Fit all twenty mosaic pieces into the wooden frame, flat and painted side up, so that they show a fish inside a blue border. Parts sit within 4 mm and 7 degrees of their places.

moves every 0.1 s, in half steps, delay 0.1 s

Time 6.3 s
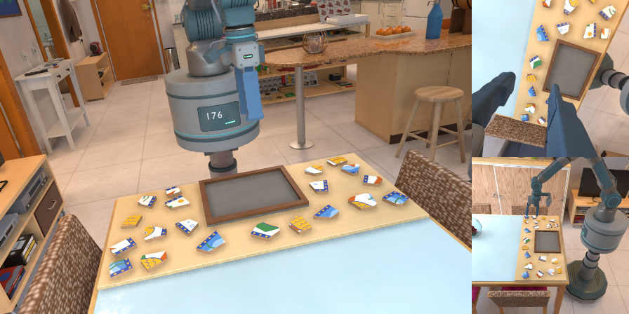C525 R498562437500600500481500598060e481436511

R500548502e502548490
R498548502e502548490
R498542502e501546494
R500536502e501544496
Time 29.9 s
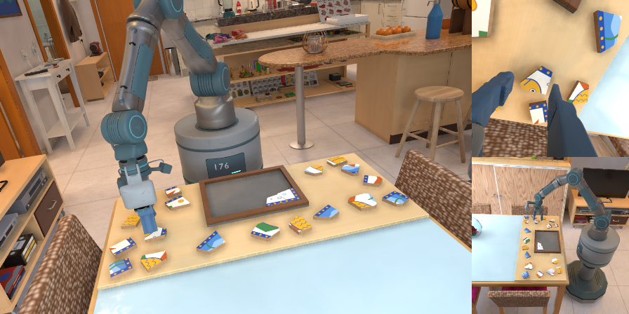C525 R432623420505598483529482406062e448496500

hold
R502506501
R504514501
R504520501
R501518503
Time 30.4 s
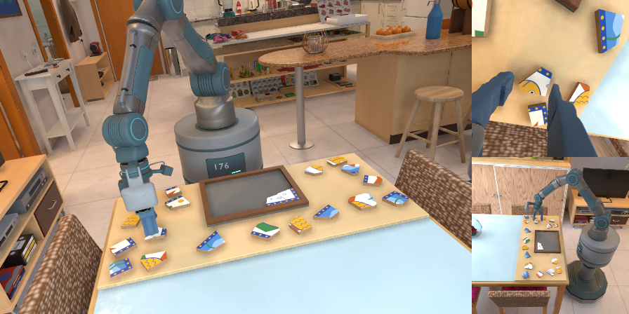C525 R432625419505598483529482406062e447497499

R501514503
R501508503
hold
hold
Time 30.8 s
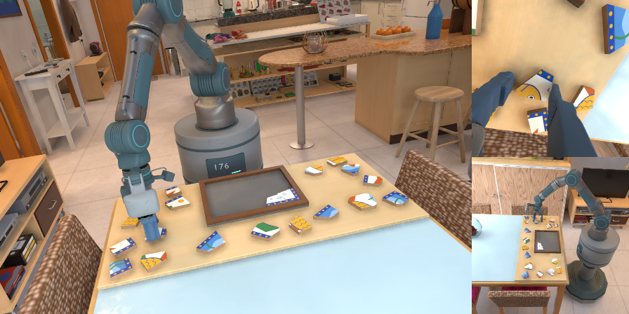C525 R432629420505598483529482406062e447499498

R501496503500500500488
hold
R500498500
hold
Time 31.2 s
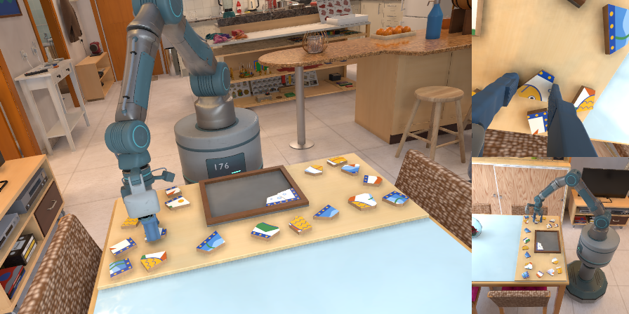C525 R432629420505598483529483406054e447499497

hold
R501498503500500500495
hold
hold
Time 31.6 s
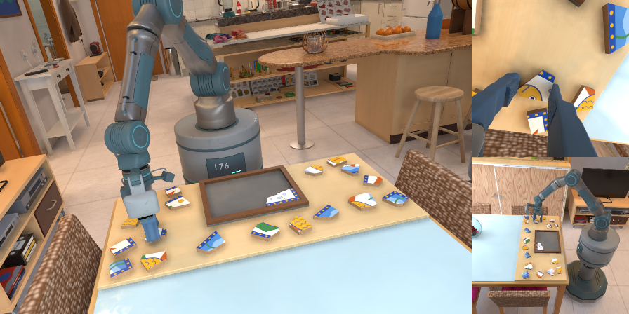C525 R432629419505598483529483406054e447499497

R501490503
R501482503
R501472503
R505466504
R518466510499498502500
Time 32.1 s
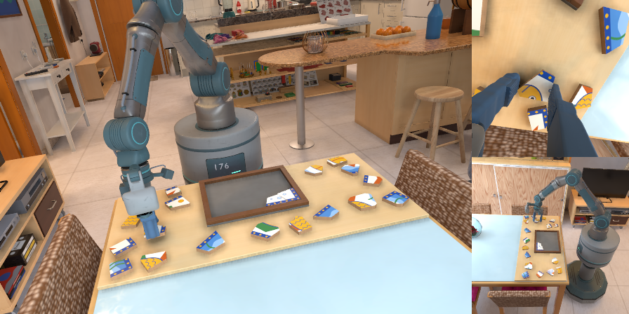C525 R432626420505598483529483406054e447497499

R534470517
R560478528500496500500
R584488540
R603496547501496498500
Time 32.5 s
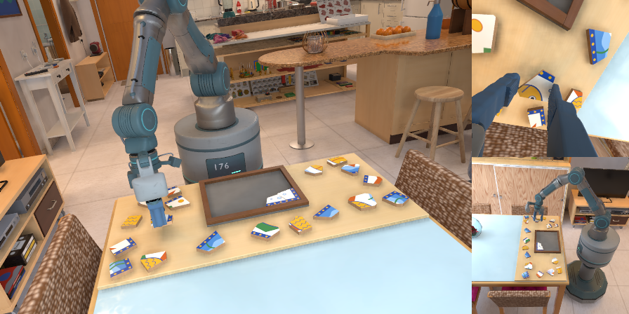C525 R439620423505598483531482407054e452492503

R612496550501494498500
R615496552502494501500
R616498555500494500500
R617498554501494498500
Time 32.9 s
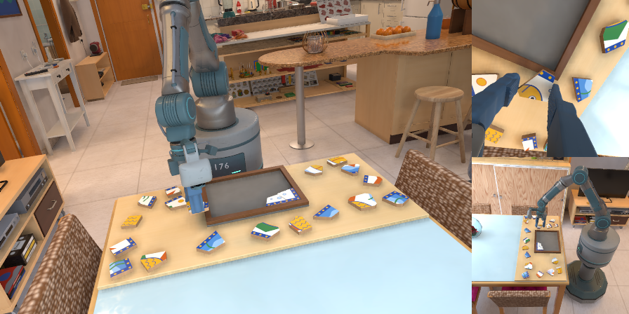C525 R463620433505599484534483408054e463486509

R615496553501494498500
R615498552501492498500
R614500553501492498500
R613502552501494498500
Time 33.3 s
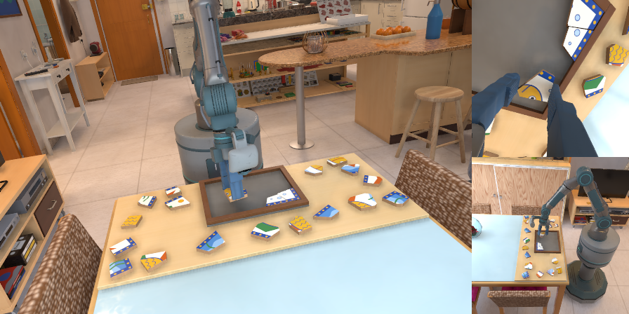C525 R488620444506598483539482410054e475482515

R608506548501496498500
R591510541502496496500
R569510532502496496500
R542506519
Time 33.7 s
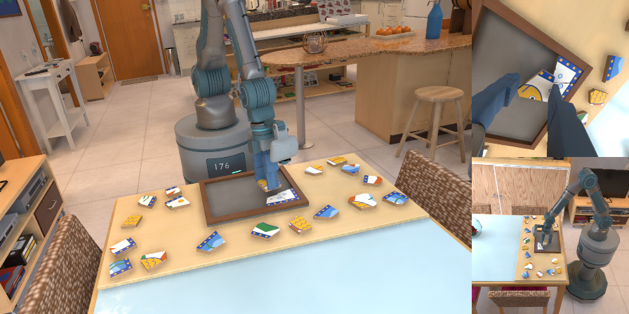C525 R511621454506598484542483411054e486482519

R520504509501498498500
hold
hold
R499498502
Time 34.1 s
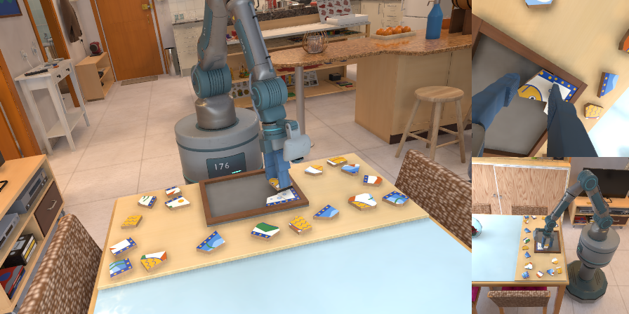C525 R517623457508599485543483411054e489482519

hold
hold
R497500501497500501500
R496506500
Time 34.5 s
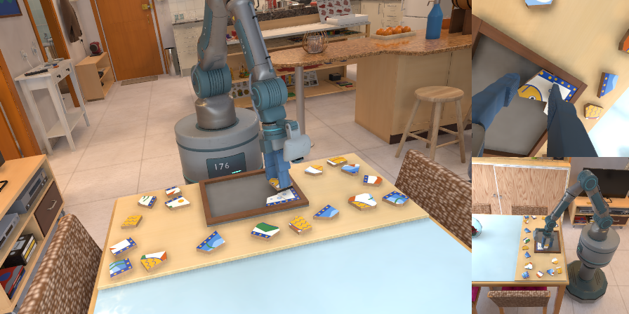C525 R517623457508598485543483411054e489482519

R496508503
R499508502
R502506501
R503506499500500500510
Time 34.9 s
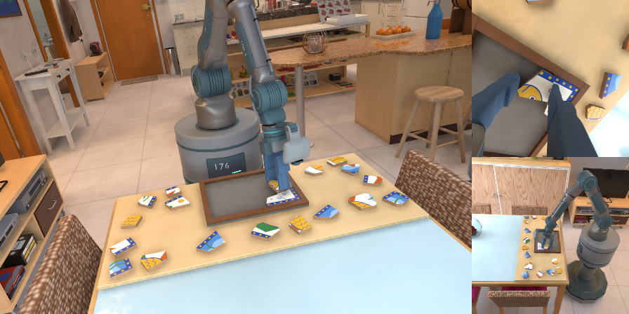C525 R517625457507598483543482412054e490483518

hold
R500500500500500500504
hold
hold
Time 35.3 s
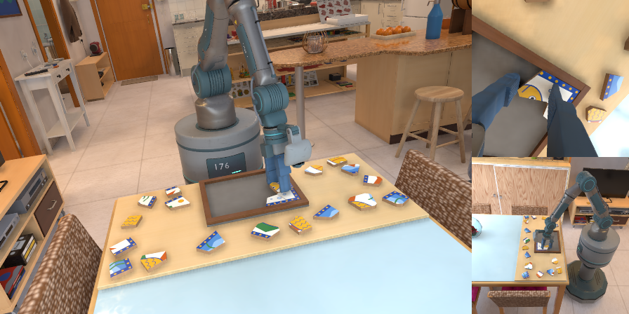C525 R518626457507598484543482412054e490484517

hold
hold
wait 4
R496498503
R495498502
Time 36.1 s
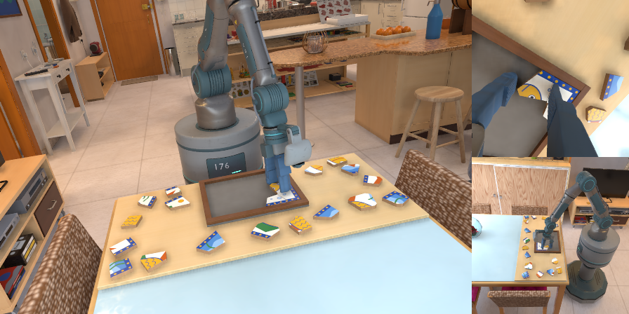C525 R518626457507598484543482412058e490484517

hold
hold
hold
R499492502
R499486502
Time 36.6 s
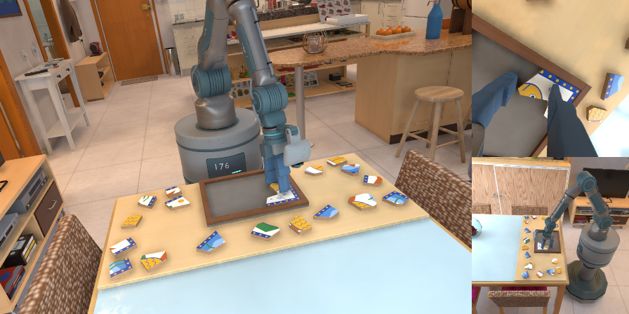C525 R517626457507598484543482412058e490484517

R499480502
R502476501500498500497
R516474499500490500500
R534476494500478500500
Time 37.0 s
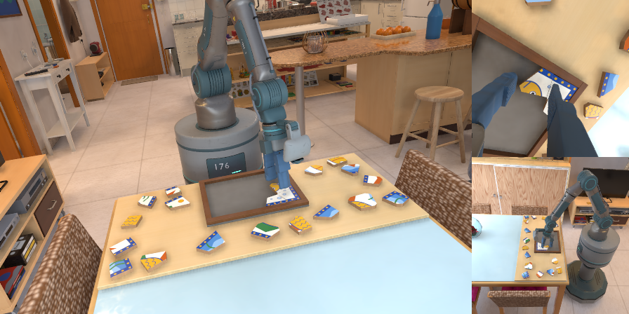C525 R517623457507598484544482412056e489482519

R561484487498462499500
R587492482501446498500
R606496480501432498500
R615498477500426497500
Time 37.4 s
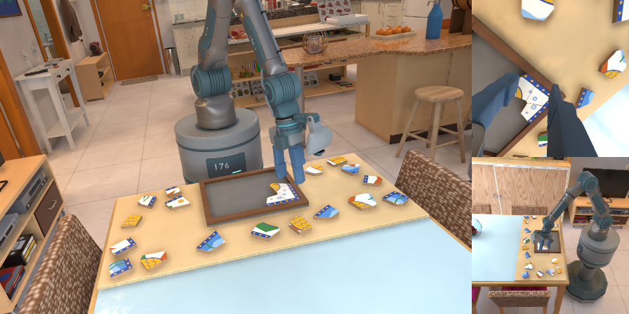C525 R530620454511598486566482427055e493484519

R618498476500424497500
R621498474499424498500
R620498476499424498500
R620498476501424498500
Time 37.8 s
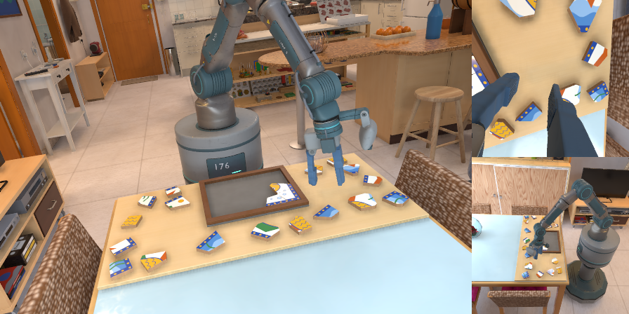C525 R556620448517598495595483474055e505493512

R616502476502426496500
R611506477500428496500
R594508481500440498500
R571508486501454498500
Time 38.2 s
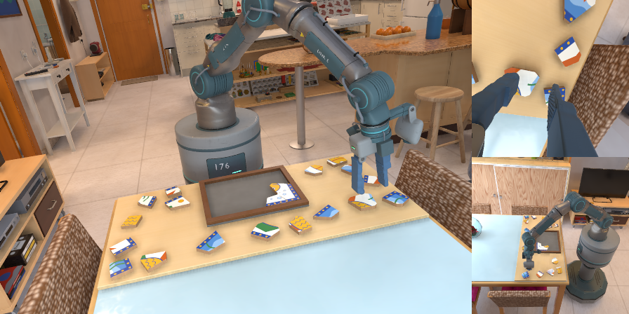C525 R581621443517598506594482529055e519510504

R543506492499472497500
R520502497499486497500
R505500499
hold
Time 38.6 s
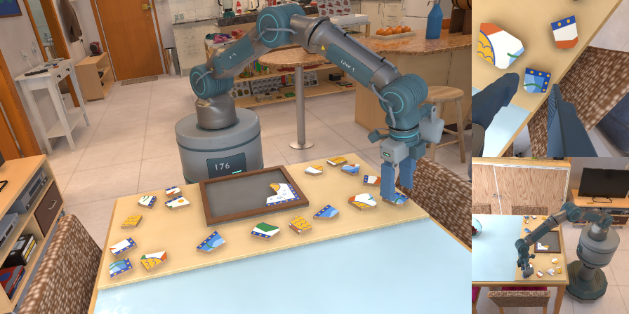C525 R593623440515598510584482551055e526521501

hold
hold
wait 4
R497504501498500499500
R497514501
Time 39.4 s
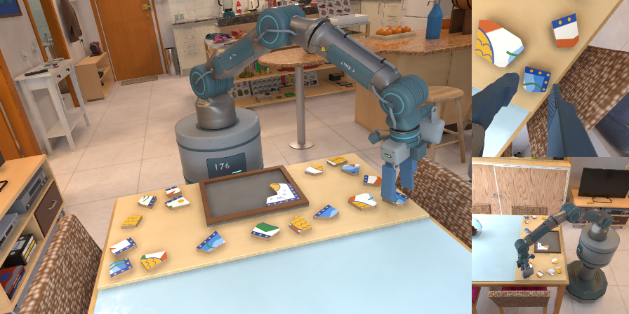C525 R593623440516598511584481551055e526522501

R497520501
R497520501
R497514501
R496508502
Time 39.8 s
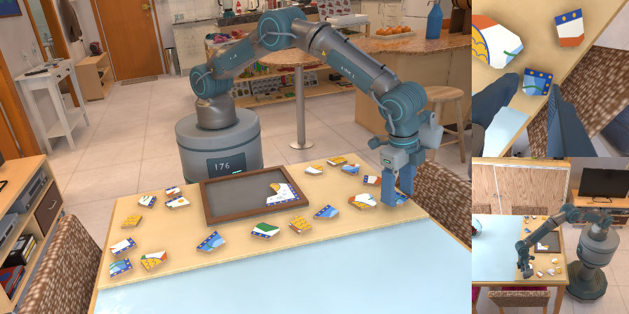C525 R593627440516598510584481551055e526523500

hold
hold
hold
R499498502498500499489
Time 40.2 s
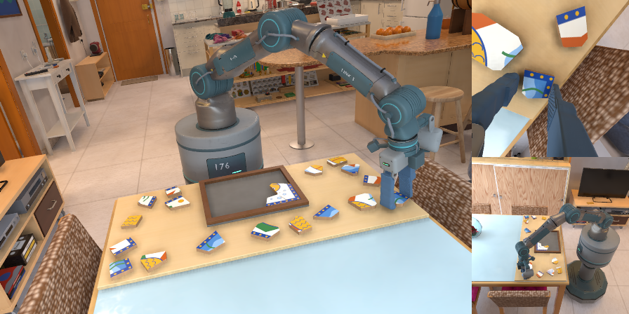C525 R593629440516598510584481551055e526524500

hold
hold
hold
R497496501
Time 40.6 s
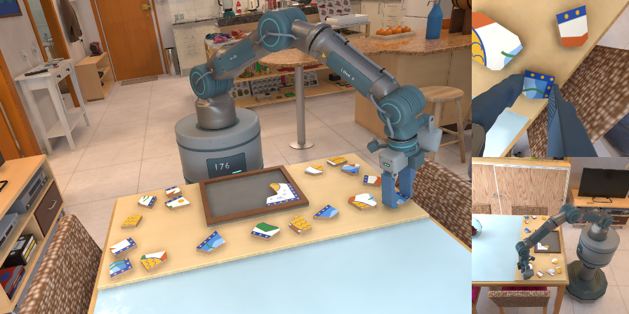C525 R593629440516598509584481551047e526523500

R497496501500500500495
hold
hold
R499490502
R499482502
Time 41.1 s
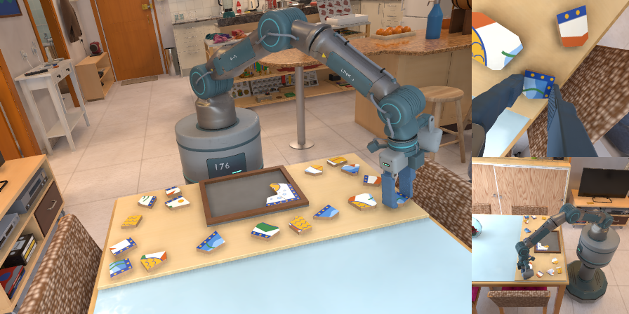C525 R593629440516598509584481551047e526524500

R496472502
R493466503
R481464507500496500500
R465468511500490500500
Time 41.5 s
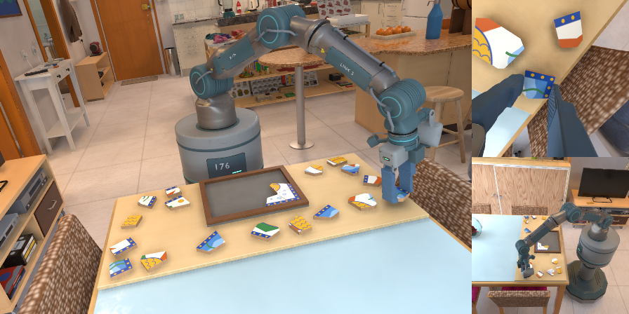C525 R592624440516598509584481551047e525521501

R437478522500482500500
R411488530502476501500
R393494536502472501500
R383496537502470501500
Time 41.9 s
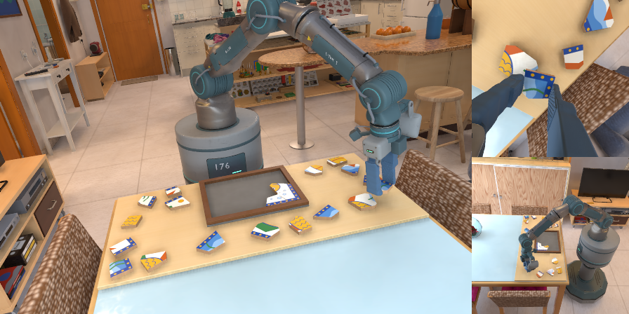C525 R580620444515598511577481561047e518510504

R380496538501468501500
R381496539501466501500
R378498541500466503500
R379498540500468503500
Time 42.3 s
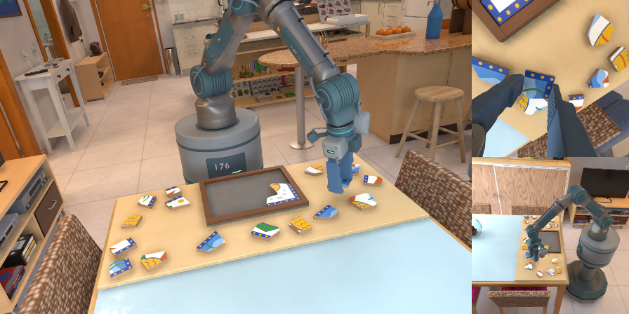C525 R554620452513598515560480578047e506498507

R380496540501468502500
R379496539502468503500
R378498538502466504500
R379498538501466502500
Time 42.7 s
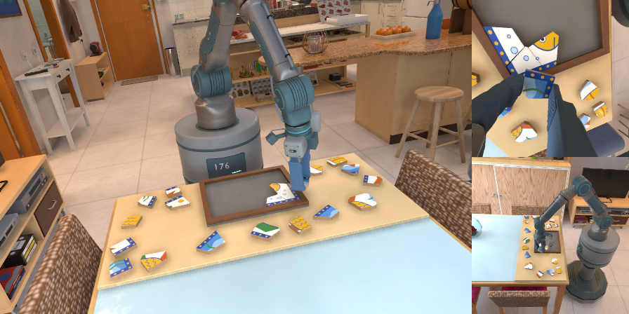C525 R529619461509598518539480590047e494489512

R380498539501468502500
R380498539499468502500
R379498538501466504500
R379500538501466504500
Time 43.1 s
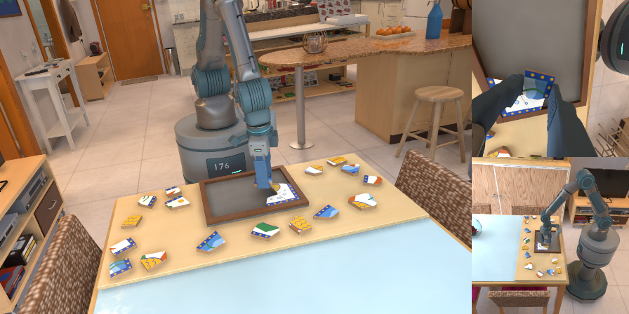C525 R503619469504598519516481597047e482483516

R381504538500468504500
R387506536500470502500
R405508530500474502500
R426510524500480504500
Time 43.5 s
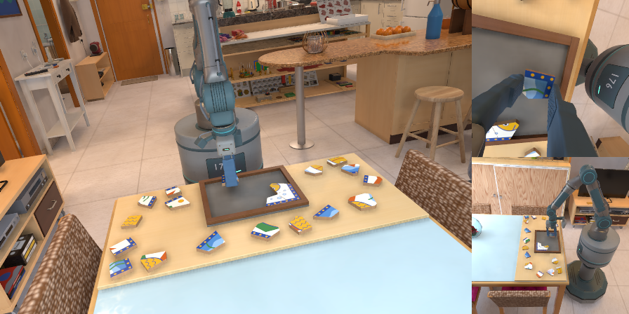C525 R477620478500598520492480598047e472479520

R454508514500486504500
R479504505
R493500503
hold
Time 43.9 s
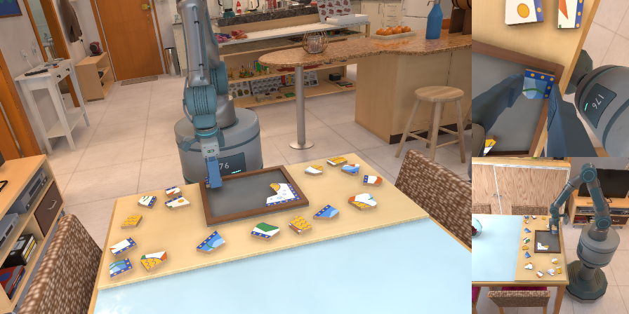C525 R466623481497598519482481596046e468479520

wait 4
R500498500
hold
hold
R502498502
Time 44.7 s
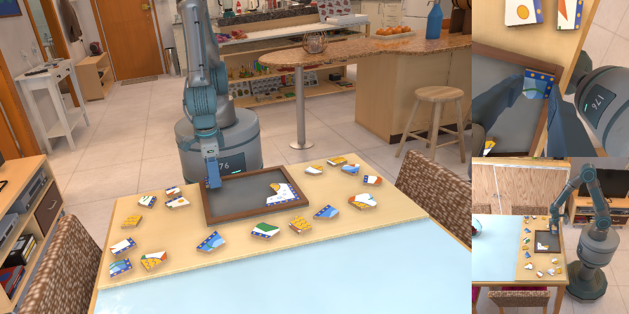C525 R466623481496598519482480596047e467479520

hold
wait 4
R500500500
R500504500500498500500
R500508500
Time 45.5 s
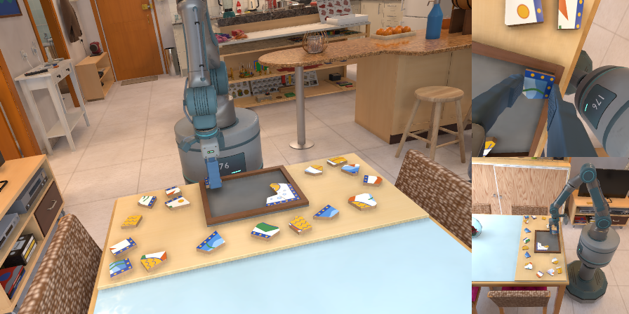C525 R466623481496598519482480596047e468479520

R500508502
R499508504
R497506504
R497504504500500500510
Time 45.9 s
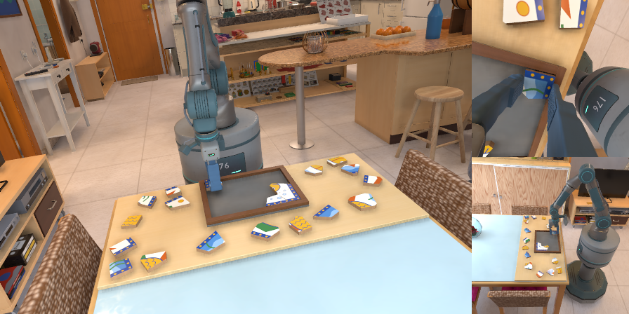C525 R466625481496598519481480596046e468480518

R499502504
R500500502500500500504
hold
hold
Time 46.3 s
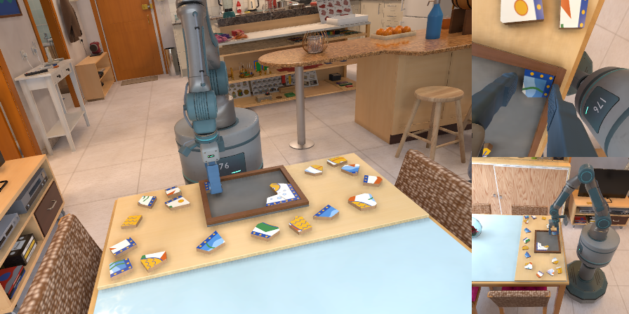C525 R466626481496598520481480596055e467480517

hold
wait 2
R502494502
R502488502
R500480502
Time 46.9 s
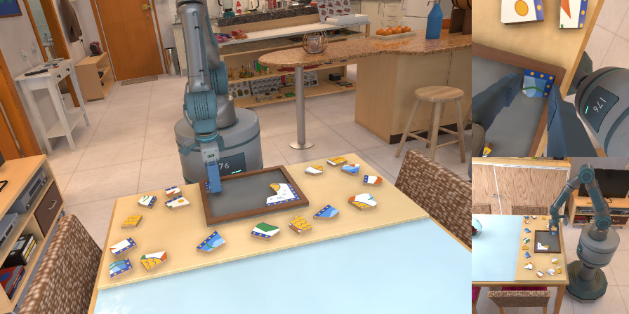C525 R466625481496598520481480596051e467480518

R498474502498504500504
R490474498500514500500
R481478494500526500500
R466486487500546500500
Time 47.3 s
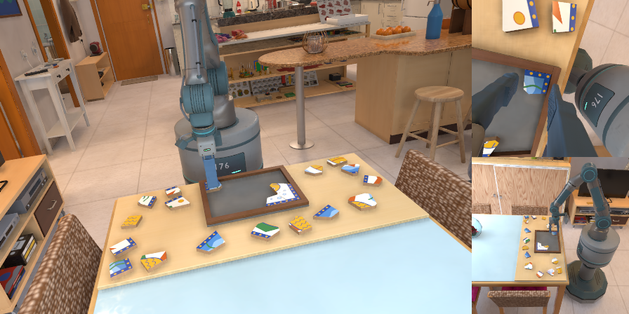C525 R464621481498598519488480597055e467478521

R453492482500564500500
R442496477500578500500
R436498476500586502500
R433498475501590502500
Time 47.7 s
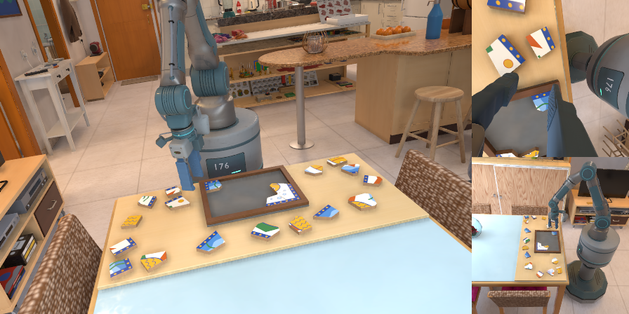C525 R453619476508598518538480591055e459479521

R435498475498590501500
R435498475498590501500
R435498473499590501500
R437504477499588502500
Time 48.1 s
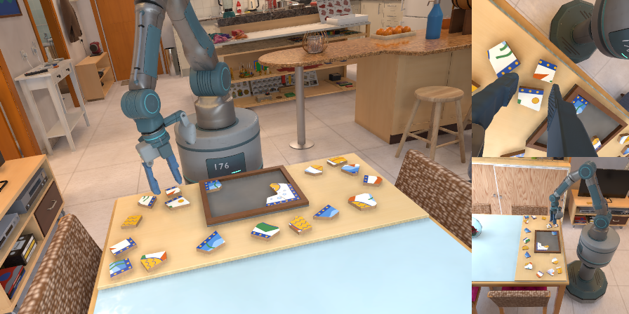C525 R438619470517598509587481545055e449481520

R440506478499584502500
R449508480500570502500
R461508486500554502500
R475506491500534502500
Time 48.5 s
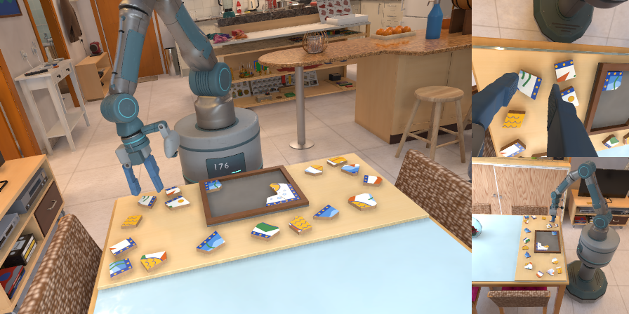C525 R426622465519598499598481489055e442483519

R490504498498516502500
hold
R500498502
hold
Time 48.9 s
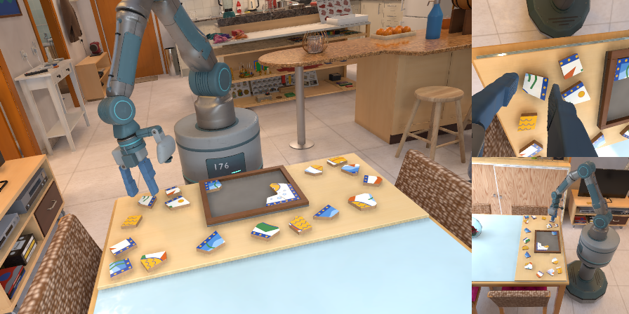C525 R424623464518598496596482478055e440484519

hold
R502506501
R502516502500500498500
R502520502
R500520500
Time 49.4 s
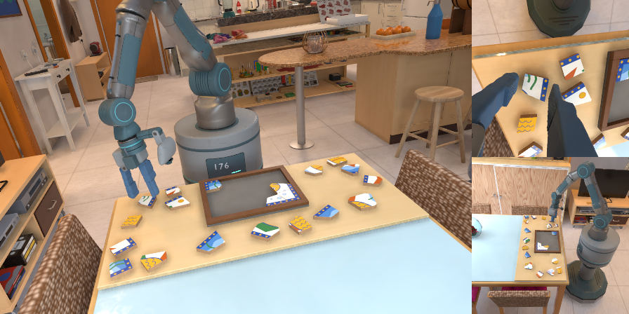C525 R424625464518598496596481478055e439485518

R500514502
R500508502
hold
hold
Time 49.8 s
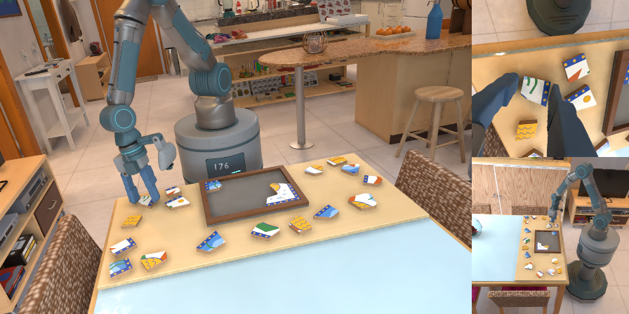C525 R424628464519598496596481478055e438487515

R502498502500500500488
hold
hold
hold
